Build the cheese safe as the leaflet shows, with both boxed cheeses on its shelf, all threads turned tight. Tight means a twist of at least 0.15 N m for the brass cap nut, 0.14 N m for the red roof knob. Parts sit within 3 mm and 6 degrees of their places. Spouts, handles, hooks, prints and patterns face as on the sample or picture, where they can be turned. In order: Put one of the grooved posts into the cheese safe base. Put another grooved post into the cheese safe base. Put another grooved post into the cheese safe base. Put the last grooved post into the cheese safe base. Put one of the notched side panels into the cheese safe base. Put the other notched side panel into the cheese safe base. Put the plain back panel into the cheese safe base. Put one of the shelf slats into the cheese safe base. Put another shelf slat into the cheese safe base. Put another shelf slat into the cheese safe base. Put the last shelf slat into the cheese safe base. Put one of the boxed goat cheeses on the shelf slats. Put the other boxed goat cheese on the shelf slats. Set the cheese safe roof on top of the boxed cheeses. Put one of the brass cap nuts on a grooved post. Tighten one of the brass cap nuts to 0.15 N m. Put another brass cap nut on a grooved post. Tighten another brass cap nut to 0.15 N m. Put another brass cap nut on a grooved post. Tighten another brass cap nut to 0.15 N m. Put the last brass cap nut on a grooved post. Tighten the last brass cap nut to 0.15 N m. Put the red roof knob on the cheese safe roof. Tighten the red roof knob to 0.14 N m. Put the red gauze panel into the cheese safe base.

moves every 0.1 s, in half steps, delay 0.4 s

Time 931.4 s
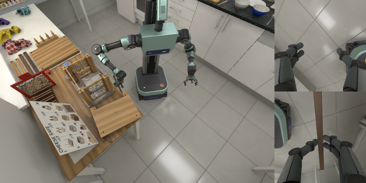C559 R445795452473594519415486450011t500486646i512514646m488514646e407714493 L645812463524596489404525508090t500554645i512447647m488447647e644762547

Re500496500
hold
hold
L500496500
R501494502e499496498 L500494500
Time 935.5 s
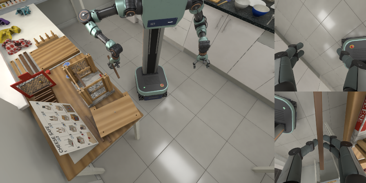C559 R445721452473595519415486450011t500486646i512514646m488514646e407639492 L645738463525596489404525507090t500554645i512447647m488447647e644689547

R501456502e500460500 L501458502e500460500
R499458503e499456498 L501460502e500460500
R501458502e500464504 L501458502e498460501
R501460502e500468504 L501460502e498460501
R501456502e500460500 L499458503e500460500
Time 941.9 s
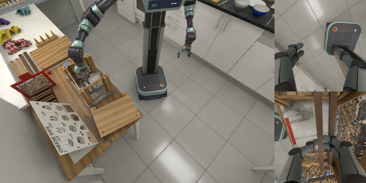C559 R402698401491599494423489438011t500486646i512514646m488514646e419632483 L617755512500600500401500486090t500554645i512447647m488447647e612650576

hold
hold
R501496502t500506498i500493498m500494499
Rt500502499i500498499m500498499
R503496501t500499500i500501500m500501500
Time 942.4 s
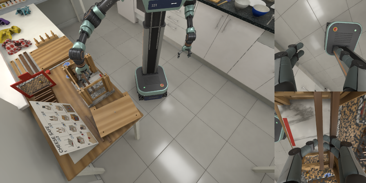C559 R402701401491599494423489437011t500486646i512514646m488514646e420634483 L617755512500600500401500486090t500554645i512447647m488447647e612650576

Rt500498500i500502500m500502500
Rt500497500i500504500m500503500
Ri500503500
Rt500498500i500501500
R502492504t500497500i500501500m500502500
R504476503i500501500
R504454504500498500500
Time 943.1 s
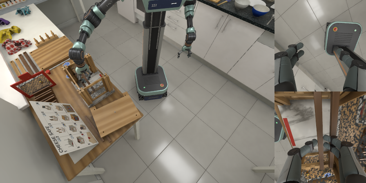C559 R402700401491599494423489438016t500484646i512516647m488516647e420634483 L617755512500600500401500486090t500554645i512447647m488447647e612650576

R504428504502494499500
R509410500502490499500
R518402491502486499500
R531404482504482498500
R550420466504482498500
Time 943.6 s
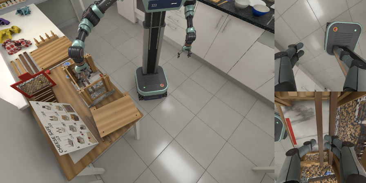C559 R403696401491599493423489437022t500480646i512518647m488519647e418631484 L617755512500600500401500486090t500554645i512447647m488447647e612650576

R568444452503484501500
R580472442503484501500
R583496438504482498500
R585512437504482498500
R582524441503484501500
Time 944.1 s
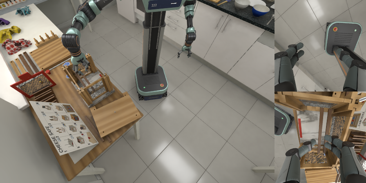C559 R409672397493600495432491427022t500480646i512519647m488519647e416624479 L617755512500600500401500486090t500554645i512447647m488447647e612650576

R578536445501484502500
R573550450502482499500
R561566456502482499500
R547576465500484500500
R533584477500488500500
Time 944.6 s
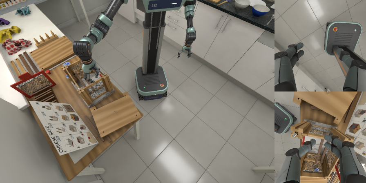C559 R431671380495600497445494417022t500480646i512519647m488519647e439639457 L617755512500600500401500486090t500554645i512447647m488447647e612650576

R521580487500492500500
R509562495
R503536501498498501500
R501514502
hold
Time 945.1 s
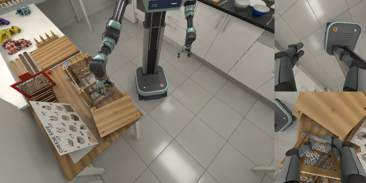C559 R446690369496600498458497409022t500480646i512519647m488519647e457643448 L618755512500600500401500486090t500554645i512447647m488447647e612650576

hold
hold
hold
R499498503
R497498504
hold
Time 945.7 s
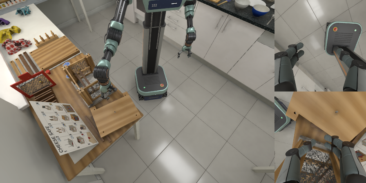C559 R447700368496600498460496408022t500480646i512519647m488519647e460644448 L618755512500600500401500486090t500554645i512447647m488447647e612650576

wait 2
B503501498
B510504493
B520508486
B529513479
B538516473
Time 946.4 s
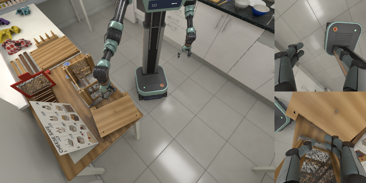C559 R447700368496600498460496408022t500480646i512519647m488519647e460644448 L618755512500600500401500486090t500554645i512447647m488447647e612650576

B545519468
B551521464
B557523459
B559523457
B561524456
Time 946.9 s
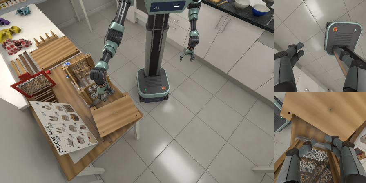C559 R443700363496600498454496411022t500480646i512519647m488519647e462644442 L623755496500600500400500492090t500554645i512447647m488447647e621650560

B563525455
L499498503 B563525455
B558523458
B556523459
B549520464
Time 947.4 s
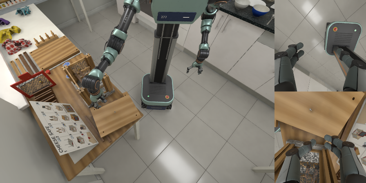C559 R435700350495600499441496419022t500480646i512519647m488519647e464644426 L632755454500600500400500507090t500554645i512447647m488447647e640650518

B544518468
B537515473
B528512480
B520509485
B510505492
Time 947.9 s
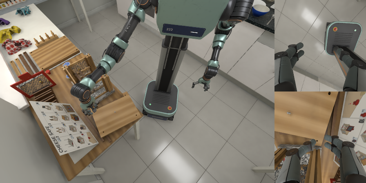C559 R424700339495600500429496430022t500480646i512519647m488519647e465644409 L635755411500600500403500523090t500554645i512447647m488447647e653649473

B504503496
B505507494
B512514488
B519523481
B526530474
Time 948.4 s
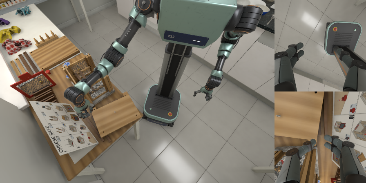C559 R418700334495600500424496435022t500480646i512519647m488519647e464644402 L634755391500600500405500530090t500554645i512447647m488447647e657649452

B531536469
B536541464
B539544461
B542547457
B544550454
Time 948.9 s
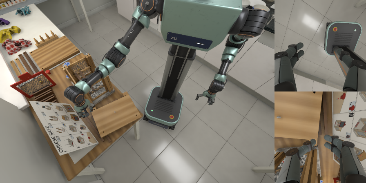C559 R418700334495600500421496439022t500480646i512519647m488519647e469644398 L637755379500600500406501535090t500554645i512447647m488447647e664650437

B544549455
B545550455
B543548457
B540546459
B536541463
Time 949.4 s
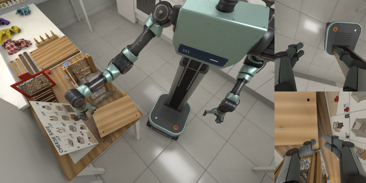C559 R420700330495600501412496452022t500480646i512519647m488519647e479644386 L643755340500600500413500549090t500554645i512447647m488447647e678650394

B533537466
B528532471
B522526477
B516519483
B509511490
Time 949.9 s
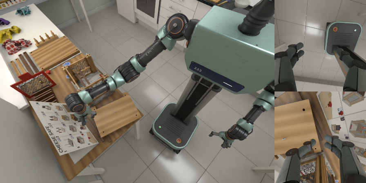C559 R421700325495600502406496467022t500480646i512519647m488519647e488644371 L643755299500600500422500563090t500554645i512447647m488447647e686650347

hold
hold
hold
hold
hold
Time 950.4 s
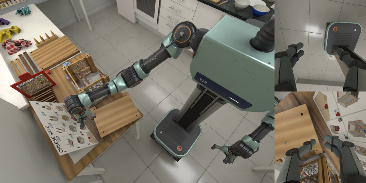C559 R421700323496600502403496475022t500480646i512519647m488519647e492644364 L640755279500600500427500569090t500554645i512447647m488447647e687649324

hold
hold
hold
hold
hold
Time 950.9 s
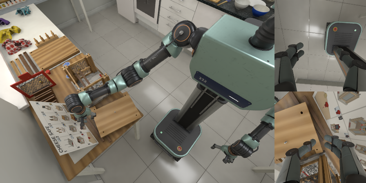C559 R421700324496600502403496475022t500480646i512519647m488519647e492644364 L640755280500600500427500569090t500554645i512447647m488447647e686650324

R513502491500496500500
R526506480500490500500
R542512468501484497500
R556518456500478496500
R565522447500474496500
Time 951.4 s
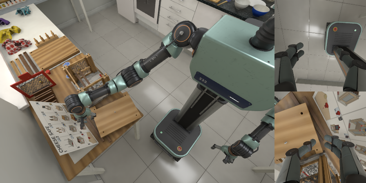C559 R421700324496600502403496475022t500480646i512519647m488519647e492644364 L640755280500600500427500569090t500554645i512447647m488447647e686650324

R569524445501472497500
R570530444500470496500
R565534447500472496500
R559538452498474496500
R548540462499476498500
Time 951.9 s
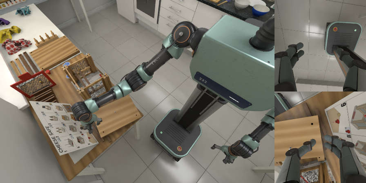C559 R432704314498600502409499459022t500480646i512519647m488519647e498649360 L640755280500600500427500569090t500554645i512447647m488447647e686650324

R531536478499482498500
R515528490499490498500
R505514497499494498500
hold
R501498502
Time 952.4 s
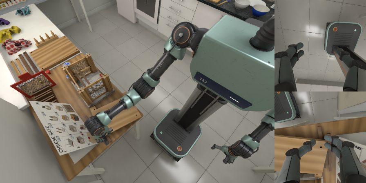C559 R449715300500600501422501437022t500480646i512519647m488519647e508655352 L640755280500600500427500569090t500554645i512447647m488447647e686650324

hold
R501502502
R501512502501502502500
R500524500
R502534499498502501500
R501534502
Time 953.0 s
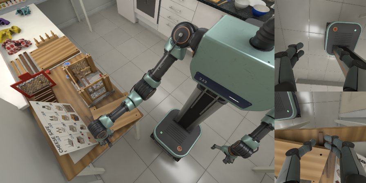C559 R451719298502600501426502433022t500480646i512519647m488519647e509655350 L640755280500600500427500569090t500554645i512447647m488447647e686650324

R501528502
R500516500
R503506501
hold
Rt500500499
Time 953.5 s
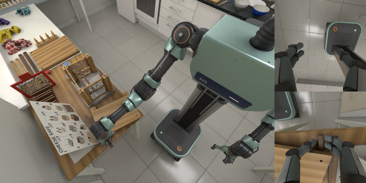C559 R451726298501600501425501434022t500480646i512519647m488519647e509654350 L640755280500600500427500569090t500554645i512447647m488447647e686650324

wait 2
Rm500501500
Rt500504500i500495500m500495500
hold
Rt500504500i500495500m500495500
Rt500504500i500495500m500495500
Rt500504500i500495500m500495500
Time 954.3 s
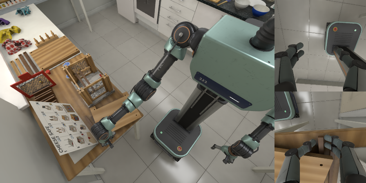C559 R451728298501600501425501434022t500480645i512519647m488519647e509654349 L640755280500600500427500569090t500554645i512447647m488447647e686650324

R501500502t500501500i500499500m500499500
R501502502t500503498i500497498m500497498
Rt500507497i500495497m500495497
R501502502t500509496i500494497m500494497
R501502502t500508497i500494498m500494498
hold
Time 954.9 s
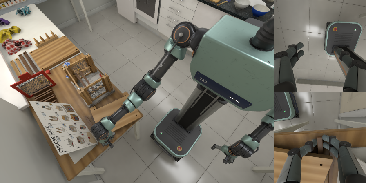C559 R451728298501600501425501434013t500484646i512513647m488514647e509654349 L640755280500600500427500569090t500554645i512447647m488447647e686650324

R502502504
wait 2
R507502496
R513500491
R523500479
R532500470
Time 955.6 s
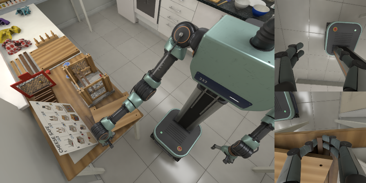C559 R451729298501600500425501434011t500485645i512512646m488513646e509654349 L640755280500600500427500569090t500554645i512447647m488447647e686650324

R540500464
R541500461
R541500461
R540500460
R535498467
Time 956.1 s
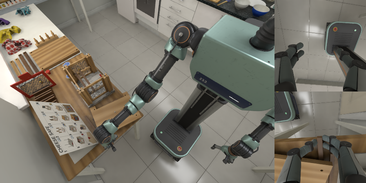C559 R456729293501600501425501434011t500485645i512513646m488513646e512654347 L640755280500600500427500569090t500554645i512447647m488447647e686650324

R526496476500500500500
R514498488
hold
hold
R501498502
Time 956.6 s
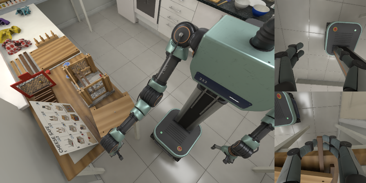C559 R466729283501600501425501434011t500485645i512513646m488513646e518654340 L640755280500600500427500569090t500554645i512447647m488447647e686650324

Rt500506498i500496499m500496499
Rt500502500i500499500m500499500
Rt500499500i500501500m500501500
Rt500498500i500502500m500502500
R501498502t500497500i500503500m500503500
Rt500497500i500503500m500503500
